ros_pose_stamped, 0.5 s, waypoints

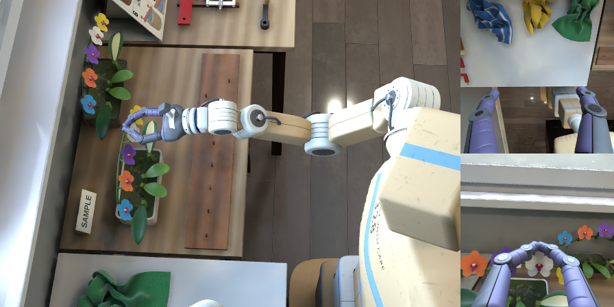R 654 -315 258, 97 -3 -24, -3 -100 0, 0, tips 0 -4 145, 0 5 145. L 452 279 390, 1 0 -100, 0 -100 0, 126, tips 0 75 146, 0 -74 147. Base. Camera 322 420 1664, 6 -43 -90, -100 -3 -5
right_pose: {position: {x: 0.6541, y: -0.3153, z: 0.2580}, orientation: {x: 0.789, y: -0.011, z: 0.615, w: 0.009}}
right_gripper: {position: 0.0000}
right_thumb: {thumb_x: 0.0000, thumb_y: -0.0041, thumb_z: 0.1450}
right_index: {index_x: 0.0000, index_y: 0.0054, index_z: 0.1454}
left_pose: {position: {x: 0.4523, y: 0.2794, z: 0.3895}, orientation: {x: -1.000, y: 0.001, z: -0.003, w: 0.000}}
left_gripper: {position: 0.1261}
left_thumb: {thumb_x: 0.0000, thumb_y: 0.0745, thumb_z: 0.1460}
left_index: {index_x: 0.0000, index_y: -0.0741, index_z: 0.1465}
base: {forward: 0.0000, left: 0.0000, turn_left: 0.000}

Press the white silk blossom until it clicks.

right_pose: {position: {x: 0.6535, y: -0.3187, z: 0.2271}, orientation: {x: 0.788, y: -0.011, z: 0.615, w: 0.009}}
right_thumb: {thumb_x: 0.0000, thumb_y: 0.0239, thumb_z: 0.1260}
right_index: {index_x: 0.0000, index_y: -0.0336, index_z: 0.1154}
left_pose: {position: {x: 0.4512, y: 0.2811, z: 0.3887}, orientation: {x: -1.000, y: 0.000, z: -0.002, w: 0.000}}
base: {forward: 0.0000, left: -0.0002, turn_left: 0.000}
